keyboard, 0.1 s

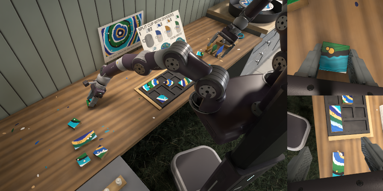R 418 607 911, -53 84 -15, -68 -31 67, 94. L -322 810 696, -54 81 -22, -38 0 93, 50. Base. Camera 844, -1 74 67, 100 1 0

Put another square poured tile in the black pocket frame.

L> d2 r12 w1 e1 x10
